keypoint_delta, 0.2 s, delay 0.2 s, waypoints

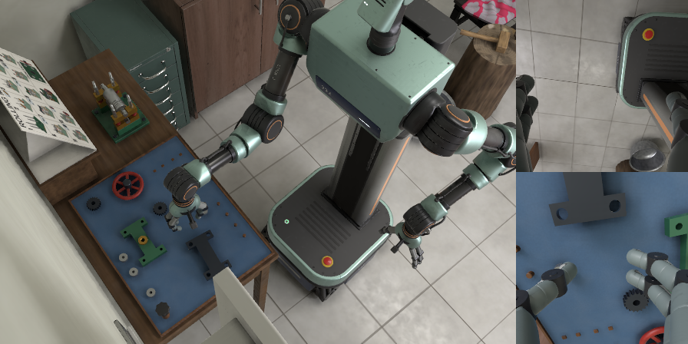R -176 1564 648, -2 100 -1, -90 -2 -44, 49, tips 0 -34 145, 12 32 147, -12 32 147. L 497 1731 629, 0 100 0, -68 0 73, 126, tips 0 75 145, 12 -74 147, -12 -74 147. Base. Camera 2446, 2 89 46, 100 -2 0

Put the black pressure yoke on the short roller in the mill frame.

R504500496496500498504500502t500500500i500500500m500501500 L502502496500500500500500500 B501553549
